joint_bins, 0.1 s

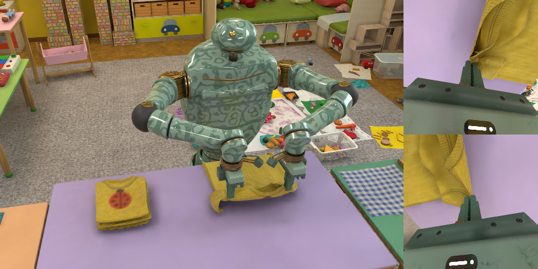R joints 117 30 -102 94 129 -99 3, 563 -129 845, -1 1 -100, 100 0 -1, 2. L joints 115 20 -101 86 129 -99 6, 572 73 845, 0 0 -100, -100 -1 0, 3. Torso joints 168. Base. Camera 1423 -425 1683, -81 19 -55, 23 97 -1

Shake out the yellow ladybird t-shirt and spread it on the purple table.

123 125 129 119 125 129 122 0 123 124 129 117 125 129 121 0 128 128 128 128
